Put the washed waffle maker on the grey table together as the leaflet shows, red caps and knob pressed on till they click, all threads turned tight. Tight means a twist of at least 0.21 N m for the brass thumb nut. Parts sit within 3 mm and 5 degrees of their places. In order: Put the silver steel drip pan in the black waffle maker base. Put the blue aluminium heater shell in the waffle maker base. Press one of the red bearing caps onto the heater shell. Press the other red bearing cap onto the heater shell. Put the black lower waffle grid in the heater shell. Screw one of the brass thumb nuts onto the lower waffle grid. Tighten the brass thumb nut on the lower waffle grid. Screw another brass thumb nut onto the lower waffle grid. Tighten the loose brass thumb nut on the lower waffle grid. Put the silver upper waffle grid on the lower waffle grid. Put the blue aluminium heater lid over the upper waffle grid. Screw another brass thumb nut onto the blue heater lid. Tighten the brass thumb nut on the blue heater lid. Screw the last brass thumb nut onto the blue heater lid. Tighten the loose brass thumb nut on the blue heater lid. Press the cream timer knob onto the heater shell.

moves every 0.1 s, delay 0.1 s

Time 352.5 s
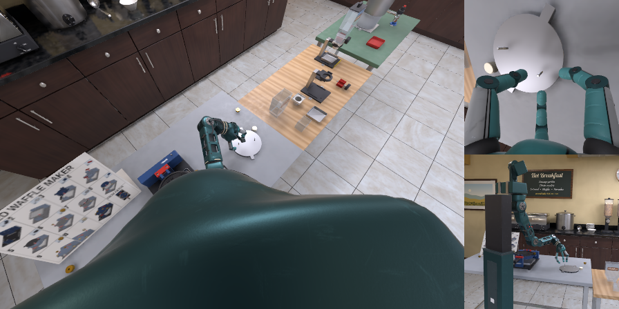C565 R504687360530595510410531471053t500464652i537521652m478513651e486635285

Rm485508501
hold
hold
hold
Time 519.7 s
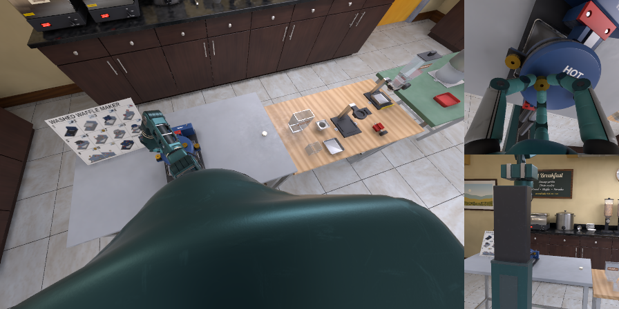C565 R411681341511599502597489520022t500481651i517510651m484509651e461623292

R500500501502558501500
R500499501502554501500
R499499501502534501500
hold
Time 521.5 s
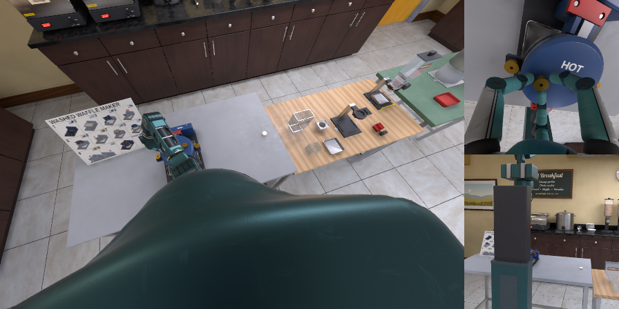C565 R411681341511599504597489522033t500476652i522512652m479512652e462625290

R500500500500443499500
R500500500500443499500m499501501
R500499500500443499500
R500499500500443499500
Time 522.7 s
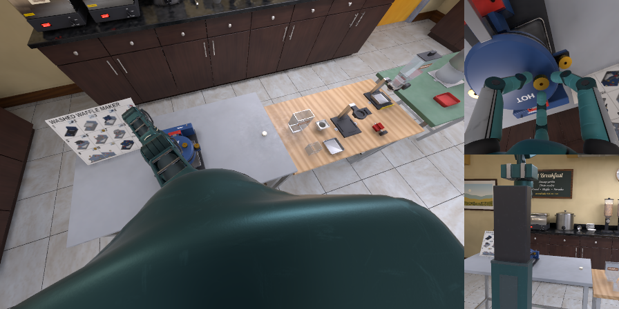C565 R411681342488599505409486539037t500473652i523513652m477514653e446604300

R500500500501443498500
R500500500501443498500
R499501500501443498500
R499501500501443499500
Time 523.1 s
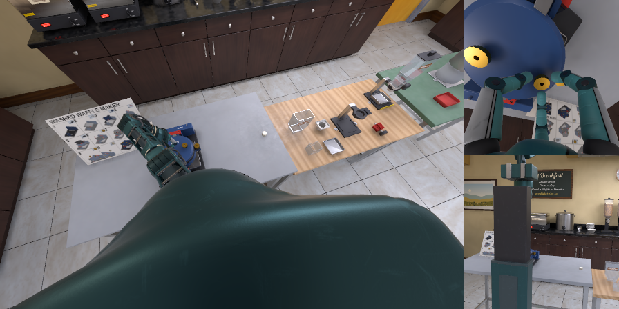C565 R411681342490599496410489459037t500473652i523513652m477514653e448613292

R500500500500442499500
R500500499500443499500
R500500500501443500500
R500501500501443500500
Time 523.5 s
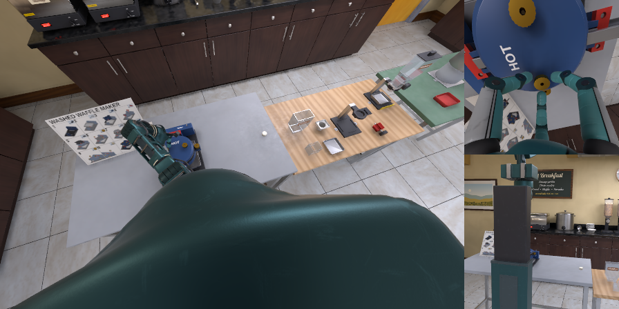C565 R410681341497599490470490405037t500473652i523513652m477514653e454623286

R500501500500443500500
R500501500500447500500
R500500501500466501500
R501500501500487501500
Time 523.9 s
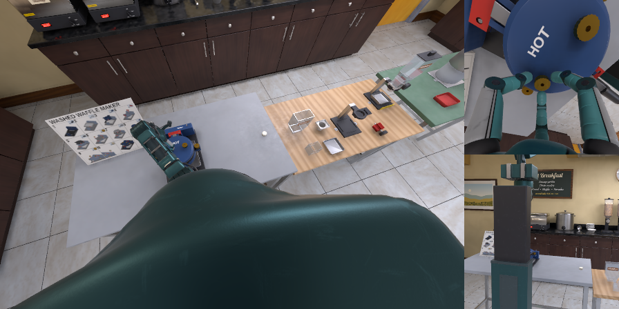C565 R410681341505599491546490412037t500473652i523513652m477514653e460628283

hold
hold
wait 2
Rt500505500i496497500m505497500
hold
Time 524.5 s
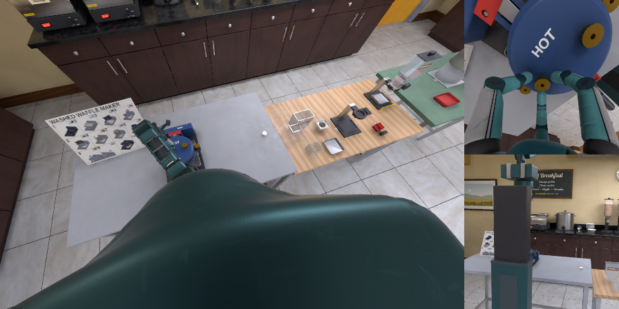C565 R411681342505600492550490414037t500473652i523513652m477514653e462629283

Rt500505500i496497500m505497500
Rt500505500i495497500m505497499
Rt500502499i497498499m504498498
R500500500500504500500t500506497i492495496m509495495
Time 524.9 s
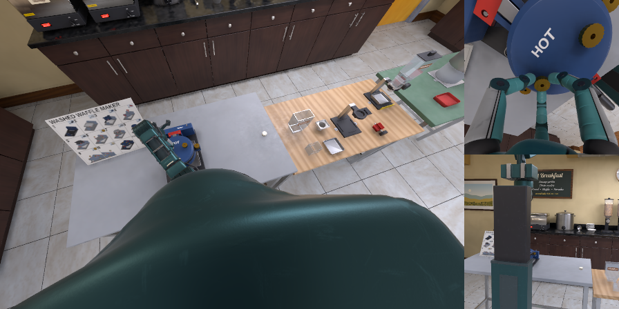C565 R411681342505600491550490414025t500480653i518511653m482511653e462629283

R500500500500523500500t500510495i487492492m514492492
R500500500500544500500i488493493
R500499500500555500500i488493494m514492493
R500499500500557500500t500511495i486492492m515491492
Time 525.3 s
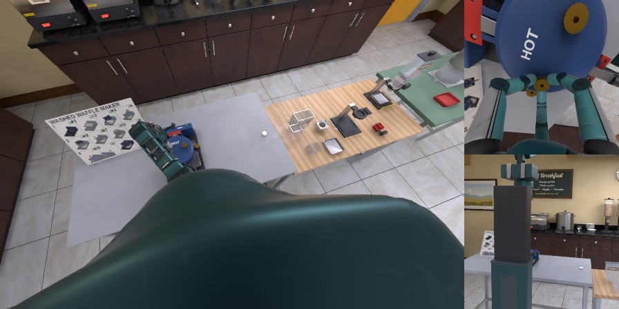C565 R411682341501599490510490401022t500481651i517510651m483510652e460628283

R500499500500558500500t500512495i484491492m517490491
R500499500500558500500t500513494i483490491m518490490
R500499500500557500500
R500499499499557500500
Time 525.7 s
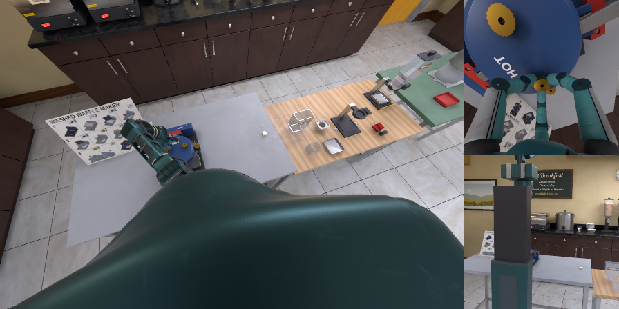C565 R411682341492599493433489427022t500481651i517510651m484509652e453621287

R500499499499557501500
R499499499499557501500
R499499499499557501500
R499499499499558502500
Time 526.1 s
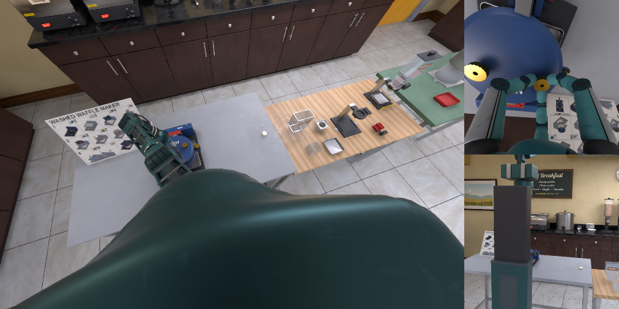C565 R411682341488599502401488500021t500481651i517510651m484509652e447611294

R499499500500558502500
R499499500500558502500
R499499500499557502500
R498499500499558502500
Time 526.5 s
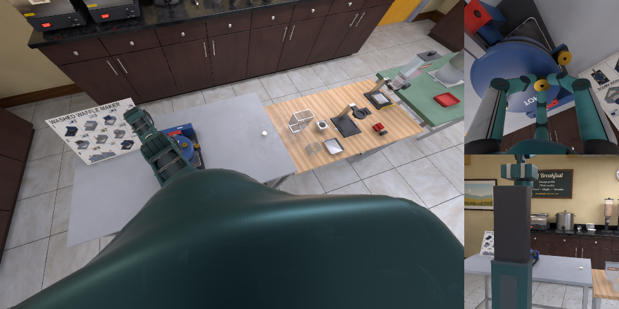C565 R411682341492599512434486574021t500481651i517510652m484510652e446604300

R498499500499558501500
R498499501499558501500
R499499501499557502500
R499499501499557502500
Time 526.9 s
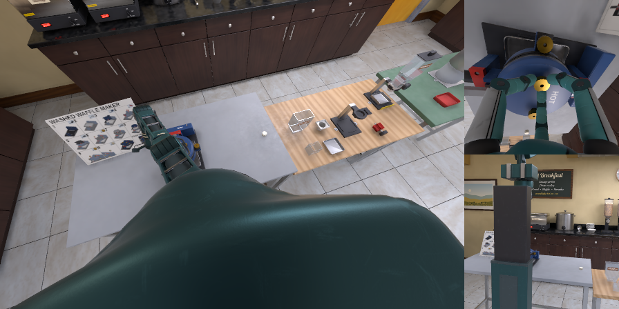C565 R411682341503599513511487598021t500481651i517510652m483510652e451608301

R499499501499557502500
R499499501500558502500
R500499501500557502500
R500499501501557502500
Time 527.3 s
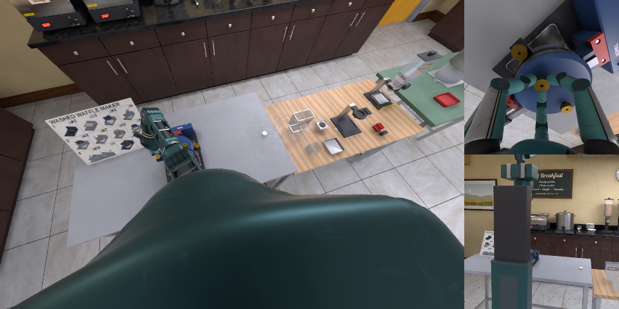C565 R411682341509599507581488558021t500481651i517510652m483510652e458618296

R500500501501557501500
R500500501500558500500
R500499501500557500500
R500499501501553501500
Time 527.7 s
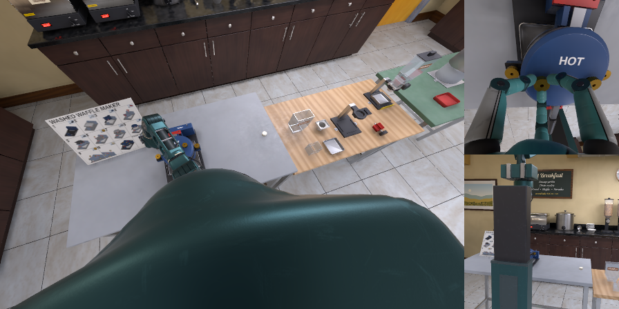C565 R411682342511599498597489478021t500481651i517510652m483510652e463626289

R500499500501534501500
R500499500
R500499500500502500500
hold
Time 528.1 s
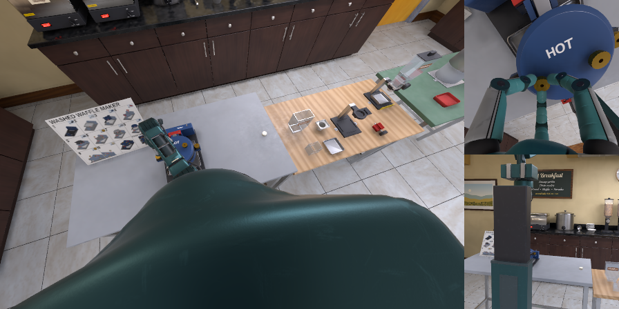C565 R411682341508600494581490442021t500481651i517510652m483510652e463629285

Rt500509496i488492493m513492493
Rt500503499i496497498m505497498
Rt500499500i501500500m499500500
Rt500499500
R500500500500496499500t500498500i501501500m499501500
R500500499500477499500t500498500i502501500m499501500
R500500499500456499500t500495500i504503500m496502500
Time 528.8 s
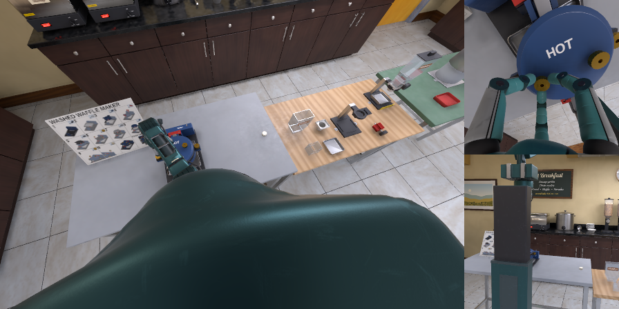C565 R410681342509600495582490443026t500479652i518511652m481511652e463629285

R500500499500445500500t500495500i505503500m496503500
R500500500499443500500i503502500
R501500500499443500500t500498501i502501500
R500499500500443500500
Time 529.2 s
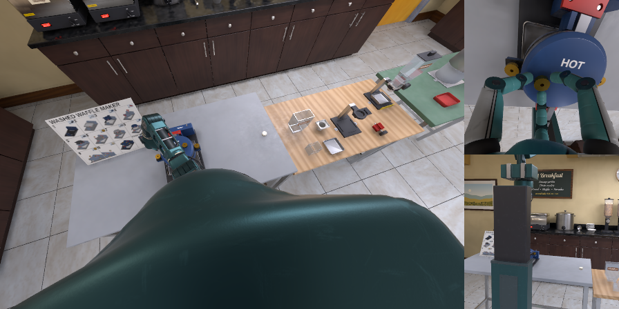C565 R411681341511599502599489511036t500474652i523513652m478513652e462625290

R500500499500443500500
R500500500500443499500
R500499500500443499500
R500499500501443499500
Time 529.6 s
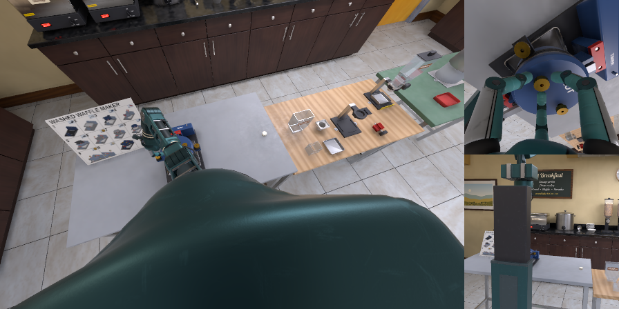C565 R411682341506599510558488581037t500473653i524514652m477513652e457616297

R501499499501442499500
R501500499501442499500
R500499500500443499500
R500499500500443499500
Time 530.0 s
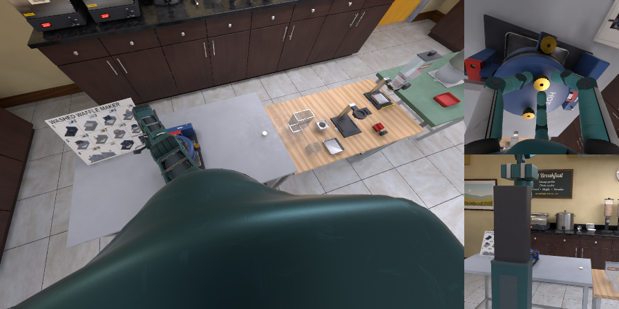C565 R411681341497599514478486596037t500473653i524514652m477513652e450606301

R500499500500443500500
R500501499500443499500
R501500500500443499500
R500500500500443498500
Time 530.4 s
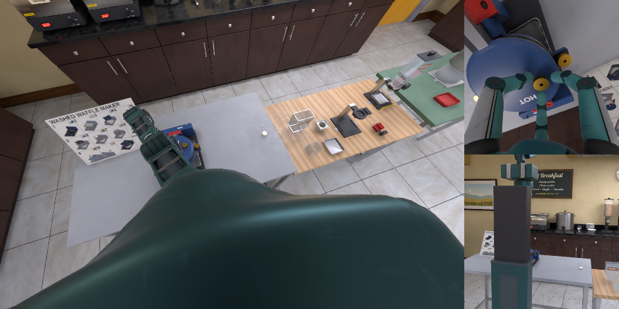C565 R411681341488599507413486548037t500473653i524514652m477513652e446604300

R500500500500443498500
R499500500501443498500
R499500501501443499500
R500500500501443499500
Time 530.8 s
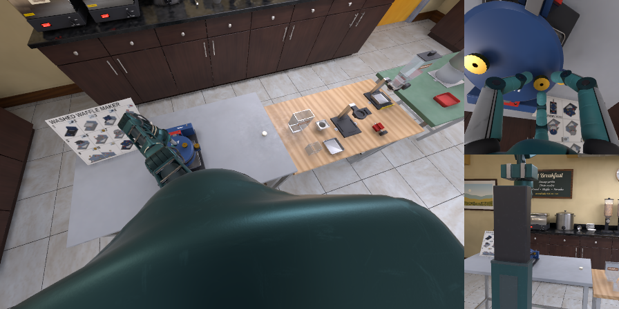C565 R411681341489599497406488468037t500473653i524514652m477513652e448613292

R500500500501443499500
R500501499501443499500
R500501500500443500500
R500501500500443500500
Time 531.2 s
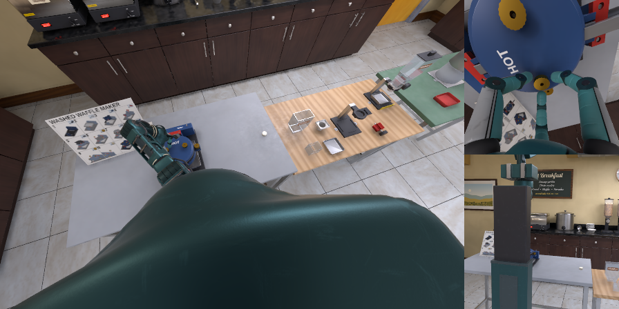C565 R411681341496600491461490409037t500473653i524514652m477513652e454623285

R500500500500443500500
R500501500500447500500
R500501501501466501500
R501500501
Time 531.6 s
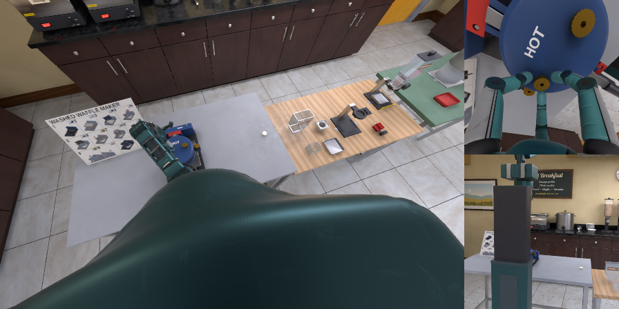C565 R410681341505599491540490409037t500473653i524514652m477513652e460628283

R501500500500498500500
hold
hold
Rt500503500i498499500m502499500
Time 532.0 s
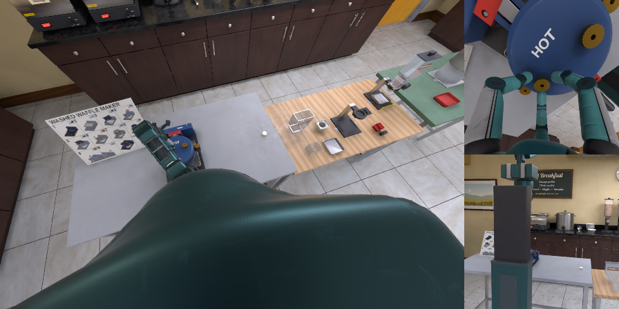C565 R411682342505600492550490414037t500473653i524514652m477513652e462629283

R500500499500501500500t500506500i496498500m504498500
hold
R500500500500500500500t500506500i496498500m504498500
Ri496498500m504498500
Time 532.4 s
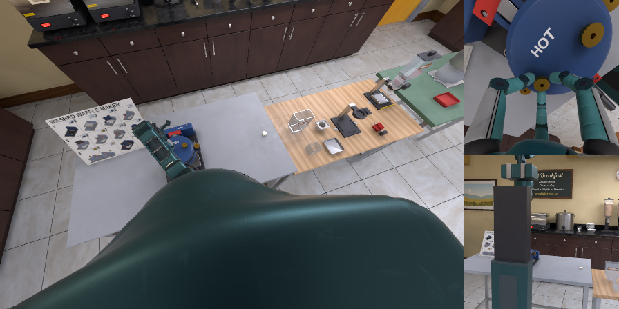C565 R411682341505600492549490414029t500478653i520512652m480512652e461629283

R500500500500504500500t500501500i496498500m504498500
R501500499499523500500t500504498i497498498m504498498
R501500499499544500500t500510496i490494495m510494495
R501500500500555500500t500516492i485491491m516491490
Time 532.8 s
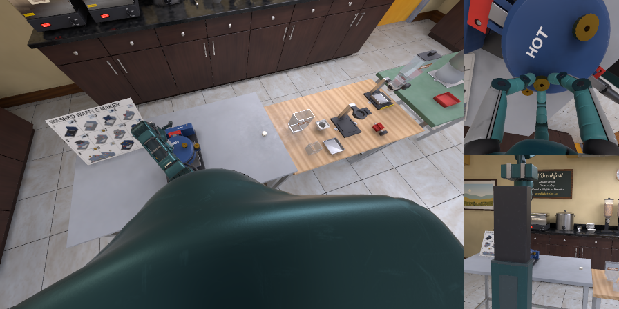C565 R411682341503599490529490405024t500479653i518510652m483510652e461628283

R501500500501557500500t500517492i484491491m517490490
R501500500500557500500
R500499499500557500500
R500499499500558500500
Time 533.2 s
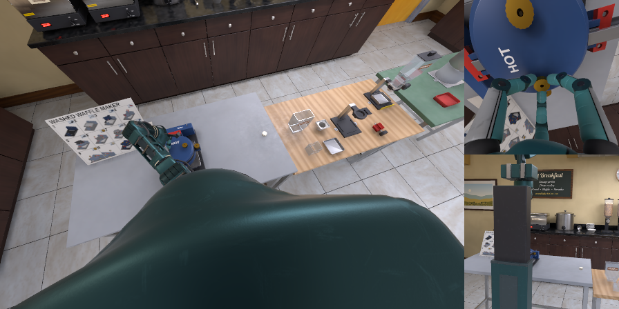C565 R411682341494599491450490414022t500481652i517510651m484510651e455623285

R500499499500557501500m516490491
R500499499499557501500
R500499499499557502500
R500499499500557502500
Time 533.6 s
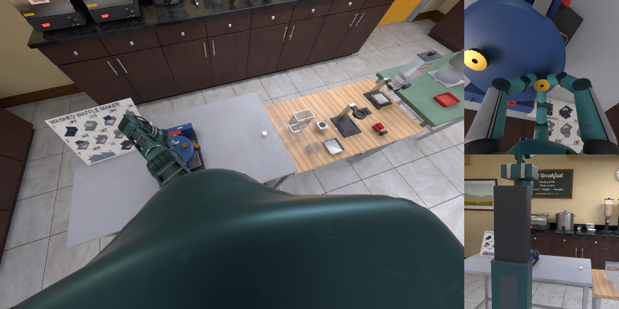C565 R411682341489599499403489480022t500481652i517510651m484510652e448614292

R499499499500557502500
R499499499500557501500
R499499500500557501500
R499499500500557501500
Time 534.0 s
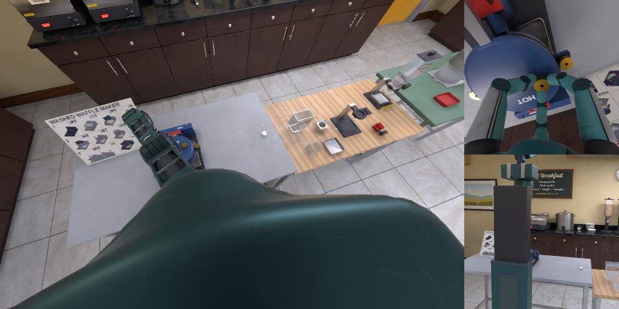C565 R411682341490599509420487559022t500481652i517510651m483510652e445604299

R499499500499558501500i485490492m516489491
R499499501499558501500i485490492m516489491
R499499501499557501500i485490492m516489491
R499499501500557501500i485490492m516489491
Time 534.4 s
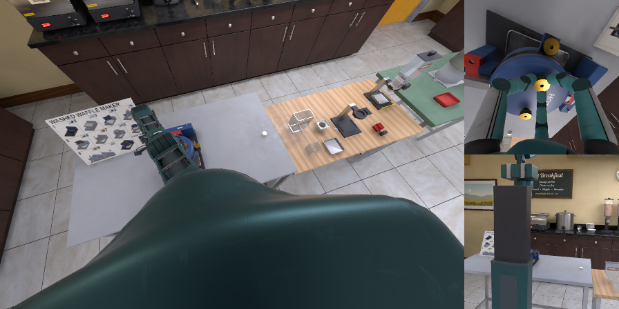C565 R411682341500599513490487599022t500481652i517510651m483510652e449605302

R499500501500557501500i485490491m516489490
R500500501499557502500i485490491m516489490
R500499501500557502500i485490491m516489490
R500499501500557501500i485490491m516489490
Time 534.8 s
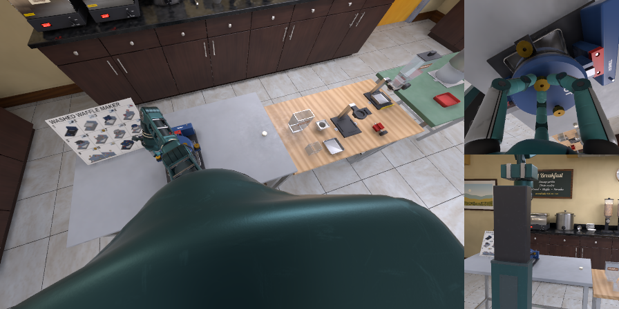C565 R411682341508599508567489573022t500481652i517510651m484510652e457616298

R500499501500557501500i485490491m516489490
R501499501500558501500i485489491m515489490
R501499500501558500500i486489491m515489490
R501499500501557500500i486489492m515489491
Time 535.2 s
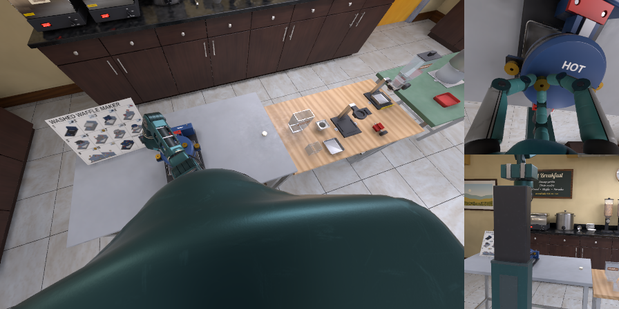C565 R411682341510599500599490498022t500481652i517510651m484510652e463625290

R501499500501553500500i486489492m515489491
R500499500501533501500i486489492m515489491
R500499500500512500500i486489492m515488491
R501499500500502500500i485489491m515488490
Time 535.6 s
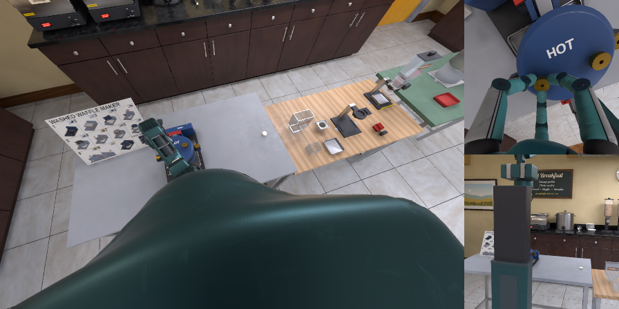C565 R411682342508600495581491442022t500481652i517510651m484509651e463629285

Ri486489491m515488491
Ri486489491m515488490
Rt500512495i489491494m512491494
Rt500504498i496497498m504497498
Rt500499500i501500500m499500500
Rt500499500i501501500m499501500
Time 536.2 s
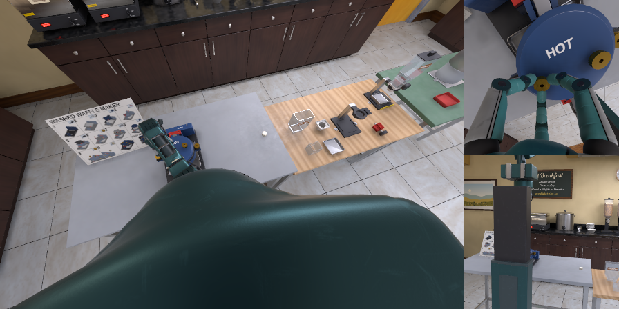C565 R411682341508600495581490442023t500480653i517510652m483510652e463629284

R500499500500496500500t500499500i502501500m499501500
R500499499500477499500t500498500i502501500m498501500
R501500499499457499500t500494499i505503500m496503499
R500500499499447500500t500494499i504502500m496502500
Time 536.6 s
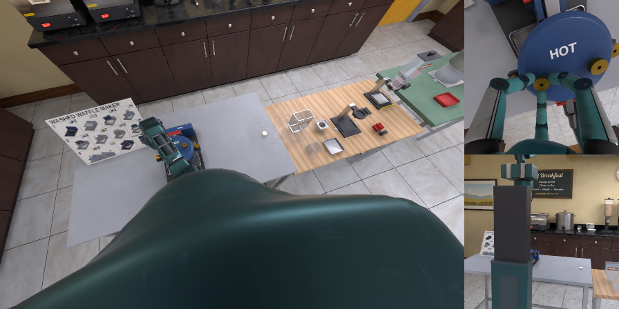C565 R411681341510599497591490461028t500478653i519511652m481511652e463629285

R500500499500444500500t500494499
R500500500500444500500t500498501i502501501m498501501
R500499500500444500500t500500501
R500499500500444500500
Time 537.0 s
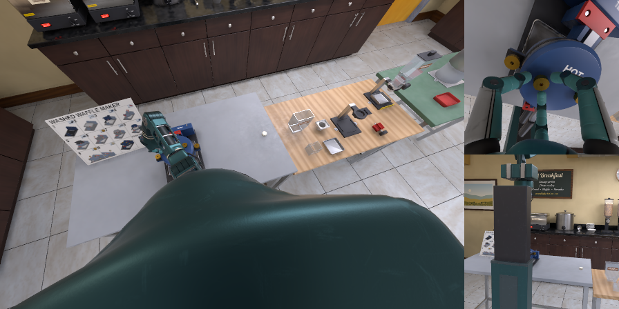C565 R411682341510599505591489539038t500471652i523513652m477513652e462624291

R500500500500444499500t500501500
R500500500500444499500
R500499500501444499500
R500499499501444499500
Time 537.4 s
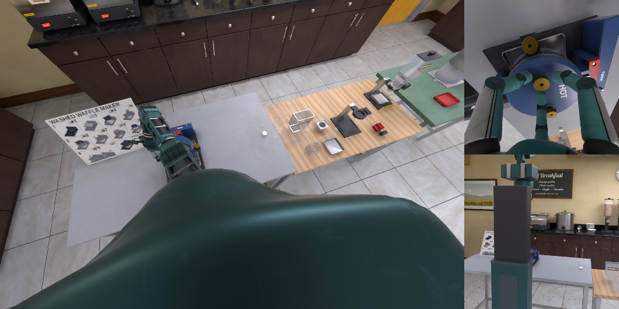C565 R411682341504599512533488593038t500472653i524514653m477513653e456614299

R500499499501444499500
R500499500500444499500
R500500500500445500500
R500499500500444500500
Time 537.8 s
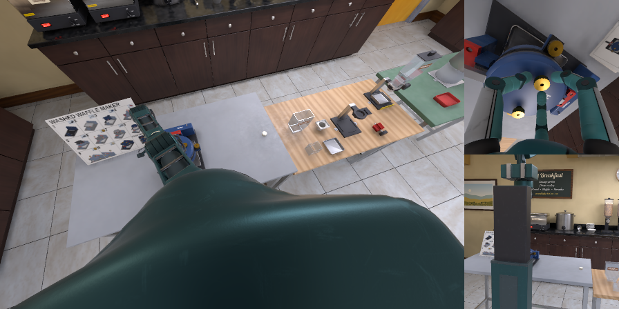C565 R411681341494599512454487588038t500473653i524514653m477513653e448604302

R501500500500444499500
R500500500500444499500
R500500500500444499500
R500500500501444498500
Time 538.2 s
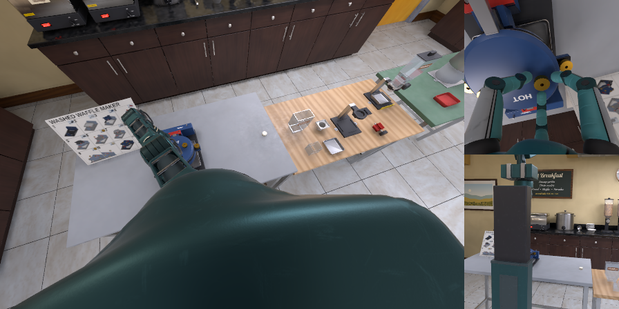C565 R411681341487599503405487527038t500473653i524514653m477513653e446605299

R500500500501445498500
R499501500501445498500
R500501500501444499500
R500501500501444499500
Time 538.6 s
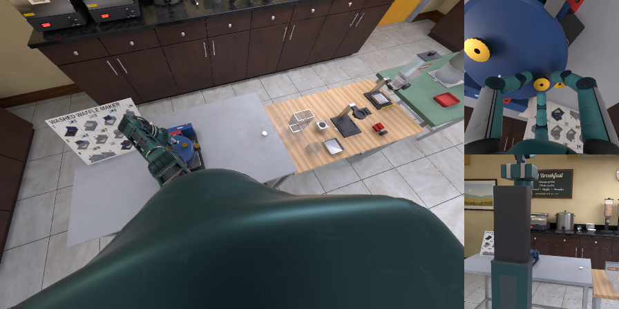C565 R411682342490599495415489448038t500473653i524514653m477513653e449615291

R500500500501448499500
R500500500501467499500
R501500500500488500500
hold
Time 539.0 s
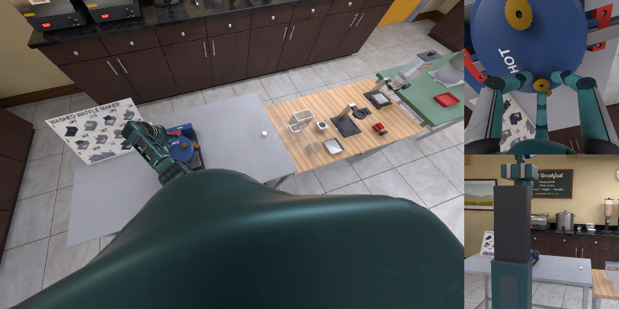C565 R411682342496600491459491409038t500473653i524514653m477513653e454623286

hold
Rt500504500i497498500m503498500
Rt500506500i495497500m505497500
hold
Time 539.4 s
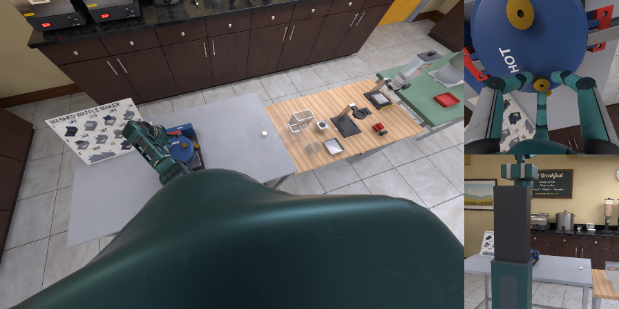C565 R411682341496600491459490409035t500474653i523513653m478513653e454623285

Rt500506500i495497500m505497500
Rt500506500i495497500m505497500
R500501500500504500500t500501500i495497500m501500500
R500501499500522500500t500503499i498499499m503498499
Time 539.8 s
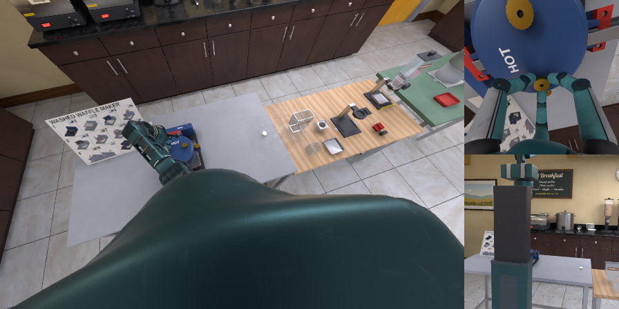C565 R411681342496600491458490410025t500480653i518510653m482511654e454623285

R500501499500541500500t500513494i484491491m517490491
R500500500500550501500t500525486i473484480m530483479
R500499500499553501500t500532480i465480471m537479470
R500499500499553501500i466480472
